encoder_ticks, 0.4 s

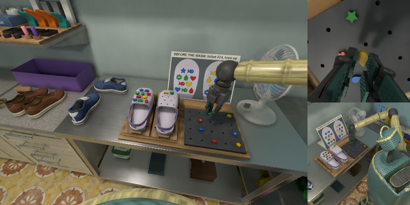R joints 117 31 61 110 -72 -70 -80, 682 -49 112, 0 0 -100, -51 -86 0, 16. Torso joints 658. Base. Camera 127 31 613, 68 29 -67, 39 -92 0
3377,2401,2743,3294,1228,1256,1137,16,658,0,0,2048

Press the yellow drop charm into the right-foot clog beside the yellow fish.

3431,2326,2728,3256,1307,1269,1591,11,658,0,0,2048
